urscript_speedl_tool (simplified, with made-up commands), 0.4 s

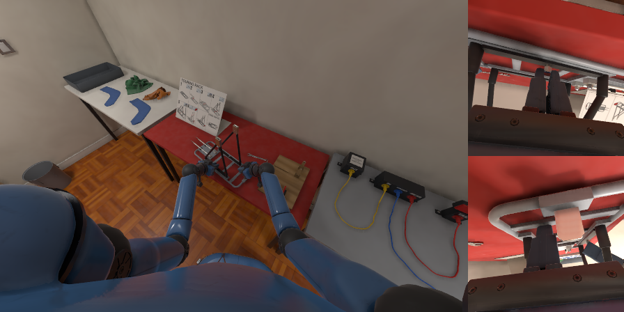R 39 780 514, -52 71 48, -68 0 -73, 0. L -109 765 535, 43 66 62, -83 1 56, 9. Base. Camera 805, 0 78 62, 100 0 0

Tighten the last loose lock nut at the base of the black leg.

right: speedl(in_tool([0.000, 0.000, 0.000, 0.00, 0.00, 0.00]), a=5)
right: rq_move(254)
left: speedl(in_tool([-0.001, -0.001, -0.002, 0.91, -0.01, 0.80]), a=5)
left: rq_move(255)
set_base([0.000, 0.000, 0.000])
